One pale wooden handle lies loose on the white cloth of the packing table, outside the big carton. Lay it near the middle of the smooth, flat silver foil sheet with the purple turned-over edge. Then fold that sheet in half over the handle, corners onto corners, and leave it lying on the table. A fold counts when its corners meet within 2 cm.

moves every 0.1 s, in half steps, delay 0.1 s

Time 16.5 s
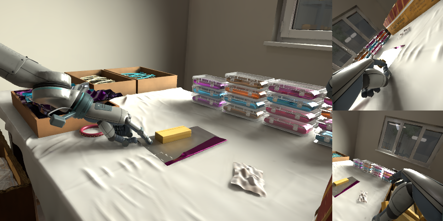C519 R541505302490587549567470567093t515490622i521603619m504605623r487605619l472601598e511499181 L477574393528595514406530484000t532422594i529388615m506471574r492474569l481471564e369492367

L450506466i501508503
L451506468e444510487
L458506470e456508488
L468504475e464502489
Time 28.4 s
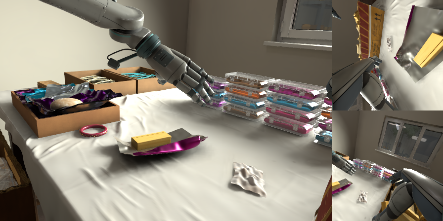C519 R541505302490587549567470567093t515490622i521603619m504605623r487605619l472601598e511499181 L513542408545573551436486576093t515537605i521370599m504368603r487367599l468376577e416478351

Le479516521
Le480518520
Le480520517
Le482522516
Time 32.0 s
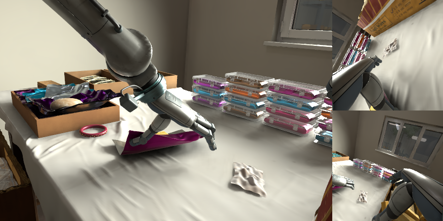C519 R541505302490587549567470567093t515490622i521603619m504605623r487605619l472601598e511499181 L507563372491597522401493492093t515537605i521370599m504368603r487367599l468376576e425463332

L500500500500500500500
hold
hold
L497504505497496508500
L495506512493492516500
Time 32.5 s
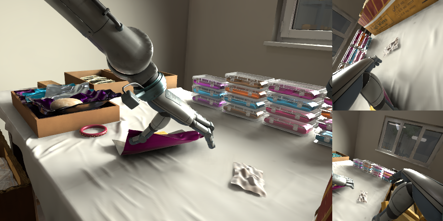C519 R541505302490587549567470567093t515490622i521603619m504605623r487605619l472601598e511499181 L506563373491597522401493491093t515537605i521370599m504368603r487367599l468376576e425463332

L493506516493488516500
L491502521495488510500
L491494523494488502500
L490490525493486495500
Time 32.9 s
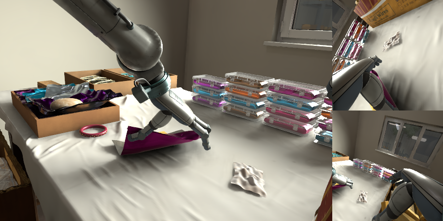C519 R541505302490587549567470567093t515490622i521603619m504605623r487605619l472601598e511499181 L504563376480597516403482484093t515537605i521370599m504368603r487367599l468376576e428466331

L490488525492486491500
L489488528490486488500
L488488529490488488500
L488490529488488489500
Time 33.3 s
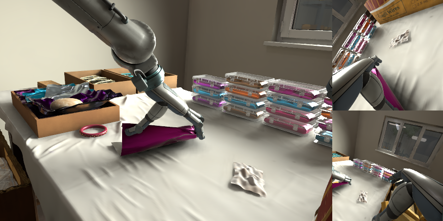C519 R541505302490587549567470567093t515490622i521603619m504605623r487605619l472601598e511499181 L502561381484598508404486475093t515537605i521370599m504368603r487367599l468376576e424465335

L488492529489488491500
L488496526493490492500
L493498516
L497500505499498498500
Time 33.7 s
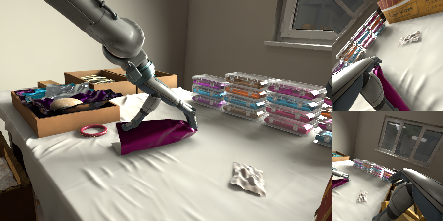C519 R541505302490587549567470567093t515490622i521603619m504605623r487605619l472601598e511499181 L499559387491600499406492467093t515537605i521370599m504368603r487367599l468376576e419466341

hold
hold
L495504510499500498500
L490508519497498500500
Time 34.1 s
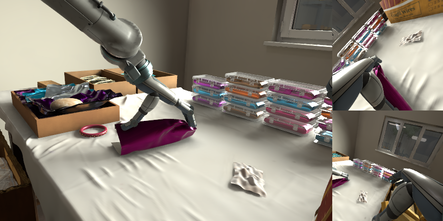C519 R541505302490587549567470567093t515490622i521603619m504605623r487605619l472601598e511499181 L499559388492600499406492467093t515537605i521370599m504368603r487367599l468376576e418466341

L487514525497498500500
L487518522
L489520518500498497500
L487520516499498496500
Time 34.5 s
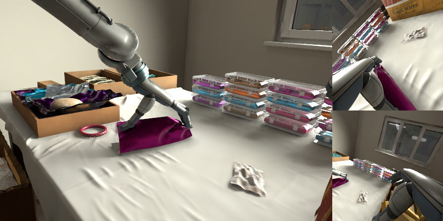C519 R541505302490587549567470567093t515490622i521603619m504605623r487605619l472601598e511499181 L497562392492600497406492466093t515537605i521370599m504368603r487367599l468376576e417469345

L489520515499498496500
L492522512500496494500
L494522508499496496500
L495518507499498496500
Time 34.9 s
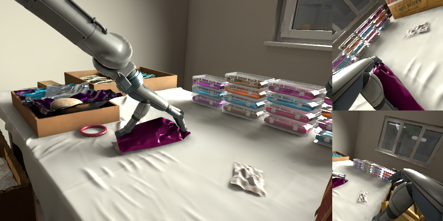C519 R541505302490587549567470567093t515490622i521603619m504605623r487605619l472601598e511499181 L495567395496600496407495464093t515537605i521370599m504368603r487367599l468376576e414471349

L497516505499498496500
L495516504500498497500
L497512503
L500508500500498500500
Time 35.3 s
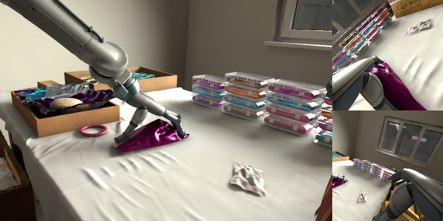C519 R541505302490587549567470567093t515490622i521603619m504605623r487605619l472601598e511499181 L494571396499600496407498462093t515537605i521370599m504367603r487367599l468376576e413474351

hold
hold
Lm500501500
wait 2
L502492499
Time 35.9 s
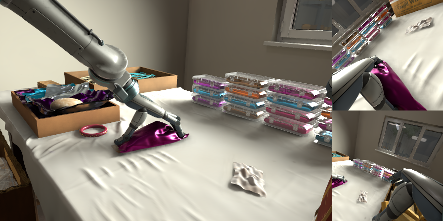C519 R541505302490587549567470567093t515490622i521603619m504605623r487605619l472601598e511499181 L494571396499600496408498462093t515537605i521370599m504368603r487367599l468376576e413474351

L502482499500502500500
L503472495503502500500
L505466490503504500500
L507464484506504500500
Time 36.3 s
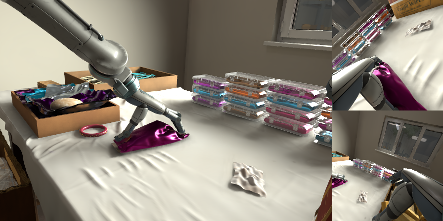C519 R541505302490587549567470567093t515490622i521603619m504605623r487605619l472601598e511499181 L494568396499600497407498462093t515537605i521370599m504368603r487367599l468376576e413472350

L510462481508504503500
L513466475510504505500
L515470474511504504500
L507482484508502503500
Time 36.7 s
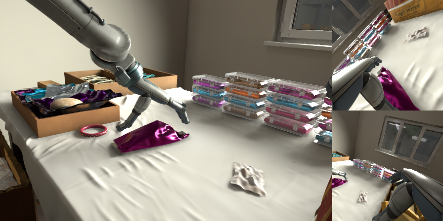C519 R541505302490587549567470567093t515490622i521603619m504605623r487605619l472601598e511499181 L496560392497600502406498465093t515537605i521370599m504368603r487367599l468376576e414465344

hold
hold
hold
L500486503
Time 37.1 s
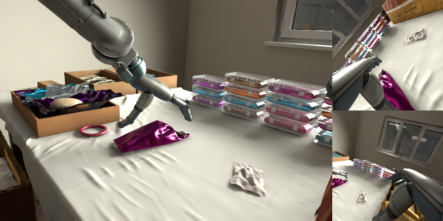C519 R541505302490587549567470567093t515490622i521603619m504605623r487605619l472601598e511499181 L497558390496600506406498466093t515537605i521370599m504368603r487367599l468376576e416463341

L497470505
L497464508
L497468508
L498482504
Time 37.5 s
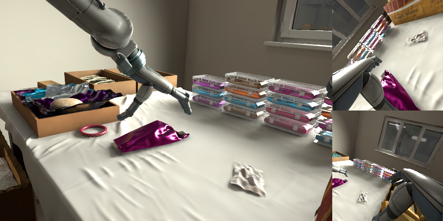C519 R541505302490587549567470567093t515490622i521603619m504605623r487605619l472601598e511499181 L497552391496600506406498466093t515537605i521370599m504368603r487367599l468376576e414460340

hold
hold
hold
Lt504497502i500499500m500499500
Lt531478511i502496498m500496500
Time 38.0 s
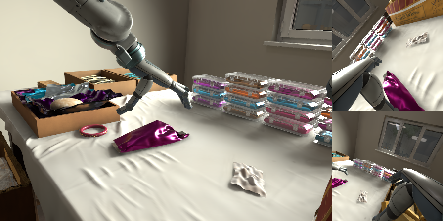C519 R541505302490587549567470567093t515490622i521603619m504605623r487605619l472601598e511499181 L496550392496600506406498466093t515537605i521370599m504368603r487367599l468376576e414460340

Lt559445507i504494497m500491499r499497498l499501501
Lt562413488i504495497m500488498r497495497l496502503
Lt529398466i504495496m500485492r496495496l494503504
Lt487410460i502496496m500492495r497497498l494503504
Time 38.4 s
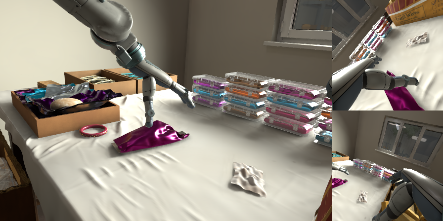C519 R541505302490587549567470567093t515490622i521603619m504605623r487605619l472601598e511499181 L496550392496600506406498466093t583469606i525363596m504357601r485363597l465377578e414460340

Lt474446475m500497498l496502502
Lt475477492r499499500
Lr499498498
L498512504500498494500t492497501m500499500r499497497
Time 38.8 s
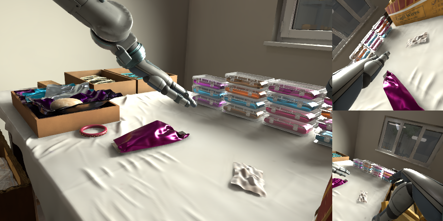C519 R541505302490587549567470567093t515490622i521603619m504605623r487605619l472601598e511499181 L496550392496600506406498466028t561399574i527360592m504351597r483361595l460380581e414460340

L495534507504494483500t496498500
L492550509506490476500r500499499
L491550508508488472500
L491546505510486468500m500499499
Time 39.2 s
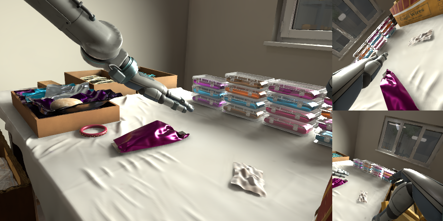C519 R541505302490587549567470567093t515490622i521603619m504605623r487605619l472601598e511499181 L496559393511599510409515460026t556396574i527360592m504350597r482358593l460380581e408463347

L493544504508486467500t501500500m500501500
L494542505506488471500
L495544504506490479500t499500500
L497540503505494488500t497499500
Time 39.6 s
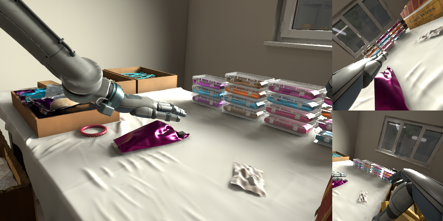C519 R541505302490587549567470567093t515490622i521603619m504605623r487605619l472601598e511499181 L495567394529594517418534454026t557397574i527360592m504351597r482358593l460380581e400472356

L500534503
L503526503t499499500m500500501
L503524503
L503520503m500499500
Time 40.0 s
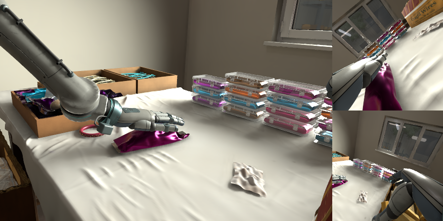C519 R541505302490587549567470567093t515490622i521603619m504605623r487605619l472601598e511499181 L496574395532593519420537454025t555396574i527360592m504351597r482358593l460380581e400479360

L501518502
L501514502
L501514502t501500500
L500510503t501500500
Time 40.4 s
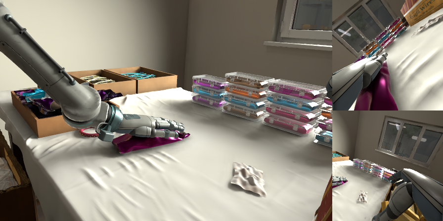C519 R541505302490587549567470567093t515490622i521603619m504605623r487605619l472601598e511499181 L496578395532593519420537454026t555396574i527360592m504350597r482358593l460380581e401483361

L500510503
L501508502t501501500
Lt501500500
Lt499500500
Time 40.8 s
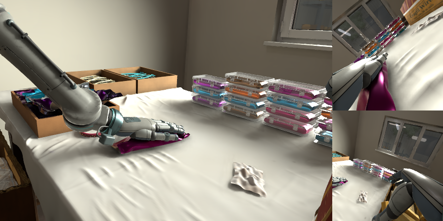C519 R541505302490587549567470567093t515490622i521603619m504605623r487605619l472601598e511499181 L496580396532593519420538454026t556396574i527360592m504350597r482358592l460380581e401485361

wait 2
L501502502
L503504503
L503506503
L503506503
L503508503t499499500
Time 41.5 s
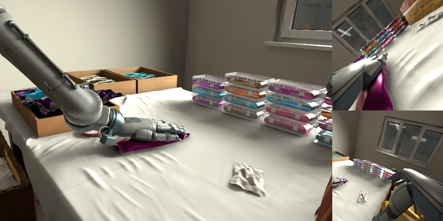C519 R541505302490587549567470567093t515490622i521603619m504605623r487605619l472601598e511499181 L496580396532593519420538454026t555396574i527360592m504350597r482358592l460380581e401485361

L503508503
Lt499500501
hold
Lt500500501
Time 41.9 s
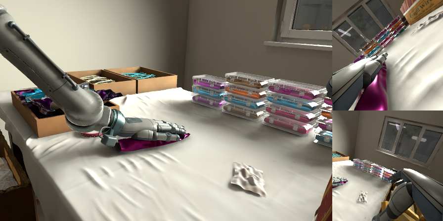C519 R541505302490587549567470567093t515490622i521603619m504605623r487605619l472601598e511499181 L497580396532593519420538454026t556396574i527360592m504350597r482358592l460380581e402486361

hold
hold
Lt496498500
Lt495498500
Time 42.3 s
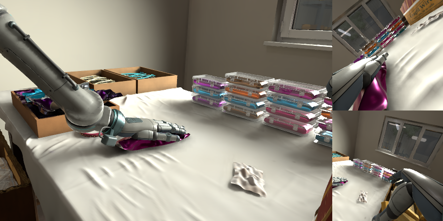C519 R541505302490587549567470567093t515490622i521603619m504605623r487605619l472601598e511499181 L497580396532593519420538454027t557397575i527360592m504350597r482358592l460380581e402486361

L498502501
L498486501t499500500
L495464504t501500499
L490442506t503501499
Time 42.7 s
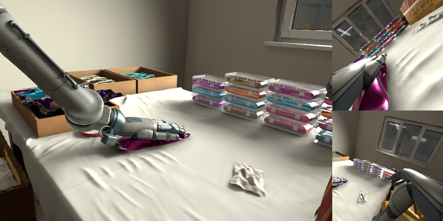C519 R541505302490587549567470567093t515490622i521603619m504605623r487605619l472601598e511499181 L497579396532593519420537454025t552395575i527360592m504350597r482358592l460380581e401485361

L479432510t503501500
L464428520
L451432526
L438442532
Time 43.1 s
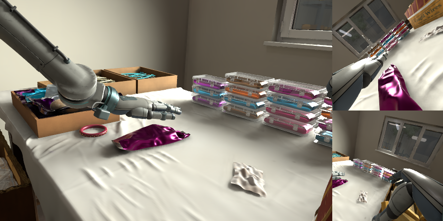C519 R541505302490587549567470567093t515490622i521603619m504605623r487605619l472601598e511499181 L492565399532593519420538454026t556396574i527360592m504350597r482358592l460380581e395474359

L434456533
L432470535
L444480530
L469492516
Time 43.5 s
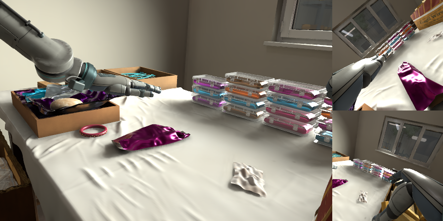C519 R541505302490587549567470567093t515490622i521603619m504605623r487605619l472601598e511499181 L478555406532593520420538454026t556396574i527360592m504350597r482358592l460380581e379469359

hold
hold
L501500502499500498500
hold
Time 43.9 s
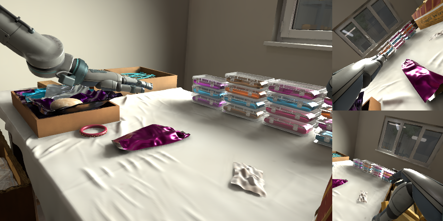C519 R541505302490587549567470567093t515490622i521603619m504605623r487605619l472601598e511499181 L474554408532593519420537454026t556396574i527360592m504350597r482358592l460380581e375469359

L500500500500500500500
hold
hold
L506500479496502501500
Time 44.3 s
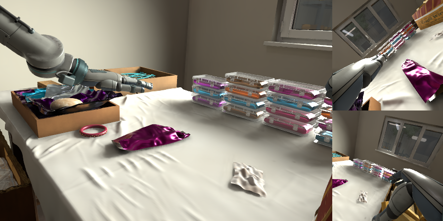C519 R541505302490587549567470567093t515490622i521603619m504605623r487605619l472601598e511499181 L474554408533593519420538454026t556396574i527360592m504350597r482358592l460380581e374469360

L512502458491502502500
L519506442484504503500
L522512434479508503500
L520520438474510504500
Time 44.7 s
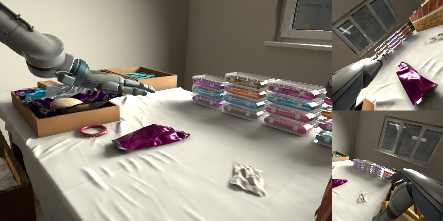C519 R541505302490587549567470567093t515490622i521603619m504605623r487605619l472601598e511499181 L476554400532594512418533453026t556396574i527360592m504350597r482358592l460380581e377467358

L517528449473510505500
L515534459475508505500
L511540470483506504500
L506538482491504502500
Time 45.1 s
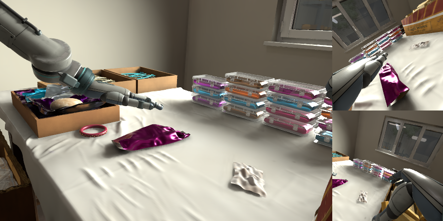C519 R541505302490587549567470567093t515490622i521603619m504605623r487605619l472601598e511499181 L480560387528596492414521453026t556396574i527360592m504350597r482358592l460380581e379470360

L502530493
L502524499
L503520503
L502516506
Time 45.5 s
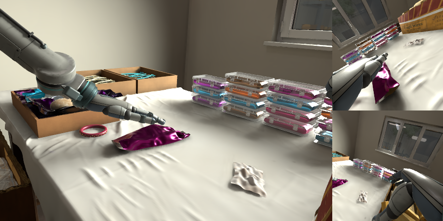C519 R541505302490587549567470567093t515490622i521603619m504605623r487605619l472601598e511499181 L481567385527595487413519454026t556396574i527360592m504350597r482358592l460380581e381475362

L504514507
L504514505
L505510506
L507510505
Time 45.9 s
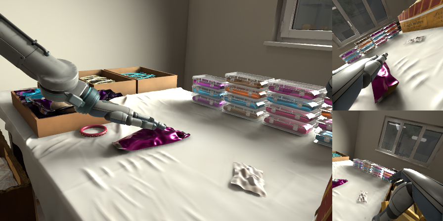C519 R541505302490587549567470567093t515490622i521603619m504605623r487605619l472601598e511499181 L482571386527595487413519454026t556396574i527360592m504350597r482358592l460380581e382478363

L505510503
hold
hold
hold
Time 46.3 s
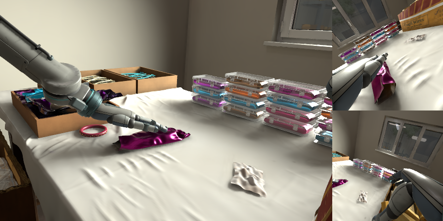C519 R541505302490587549567470567093t515490622i521603619m504605623r487605619l472601598e511499181 L483573387527595488413519454026t556396574i527360592m504350597r482358592l460380581e383480364

L504502502
L507502505r500501501
L507502505
L504502505
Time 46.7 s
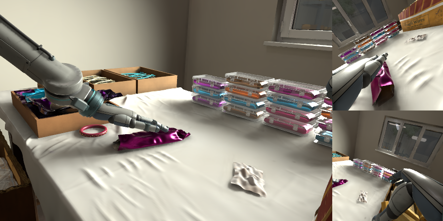C519 R541505302490587549567470567093t515490622i521603619m504605623r487605619l472601598e511499181 L484573387528595488413519454026t556396574i527360592m504350597r482358592l460380581e383480364

L503502503
hold
hold
hold
L498478501
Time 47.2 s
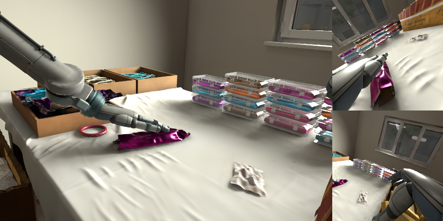C519 R541505302490587549567470567093t515490622i521603619m504605623r487605619l472601598e511499181 L484573388528595488413519454026t556396574i527360592m504350597r482359593l460380581e384481364

L497454505m500500499
L489434515m500501500
L480424525
L463426543
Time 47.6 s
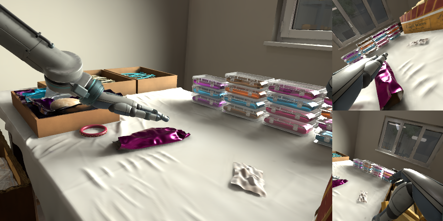C519 R541505302490587549567470567093t515490622i521603619m504605623r487605619l472601598e511499181 L482562390528595488413519454026t556396575i527360592m504350597r482359593l460380581e380472361

L452434557
L447450564499500498500
L450468561m500500501e463504500
L469486537e483502499
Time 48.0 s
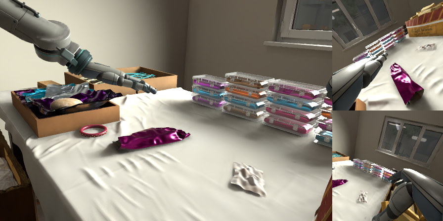C519 R541505302490587549567470567093t515490622i521603619m504605623r487605619l472601598e511499181 L473550401528595488414519454026t556396575i527360592m504351597r482359593l460380581e372470360

L492496512m500499500e496500498
hold
hold
L519506489500500503500
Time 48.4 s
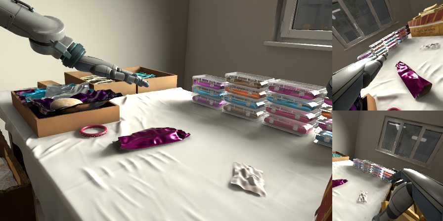C519 R541505302490587549567470567093t515490622i521603619m504605623r487605619l472601598e511499181 L469548405528595487413519454026t556396575i527360592m504350597r482359593l460380581e369471360

L543512476501500507500
L563518469500500513500
L574528463500500516500
L572540462501498520500
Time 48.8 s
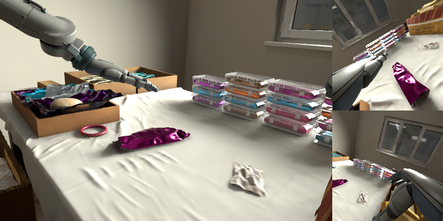C519 R541505302491587549567470567093t515490622i521603619m504605623r487605619l472601598e511499181 L477550401523597487413515454026t556396575i527360592m504350597r482359593l460380581e380468359

L564548467501498523500
L550552475502500517500
L531552484501500510500
L513542494
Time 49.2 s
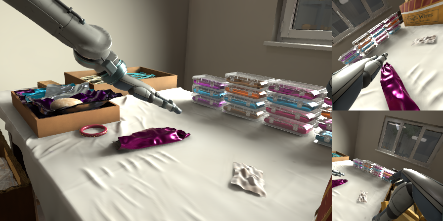C519 R541505302490587549567470567093t515490622i521603619m504605623r487605619l472601598e511499181 L491561394508599488412502453026t556396575i527360592m504350597r482359593l460380581e403468353

L504532499
L501526502
L500522503
L500516506
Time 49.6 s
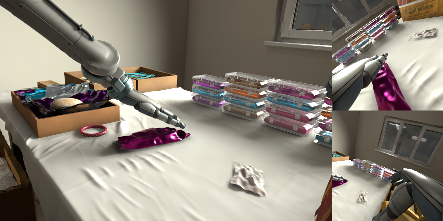C519 R541505302490587549567470567093t515490622i521603619m504605623r487605619l472601598e511499181 L493569394507599487412500453026t556396575i527360592m504350597r482359593l460380581e407473354

L499512508
L499510508
L499510508
L499508508
